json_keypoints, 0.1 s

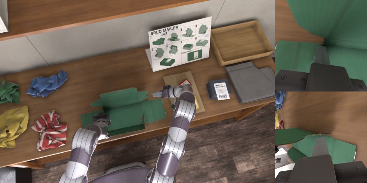R 546 -313 95, 31 69 -65, 24 -72 -65, 0. L 510 31 84, 70 -5 -72, -8 -100 -1, 0. Base. Camera 95 -93 1390, 36 -9 -93, -24 -97 0
{"right": {"points": [509.0, -396.1, 172.5, 543.8, -305.6, 101.1, 548.6, -320.0, 88.0]}, "left": {"points": [427.0, 36.4, 170.0, 509.7, 20.6, 83.9, 511.2, 40.6, 84.1]}, "base": [0.0, 0.0, 0.000]}

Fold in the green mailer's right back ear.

{"right": {"points": [515.2, -397.8, 168.7, 552.5, -307.5, 98.3, 556.1, -321.7, 84.7]}, "left": {"points": [427.7, 36.8, 165.2, 509.6, 21.2, 78.3, 511.2, 41.1, 78.5]}, "base": [0.1, -0.1, 0.000]}
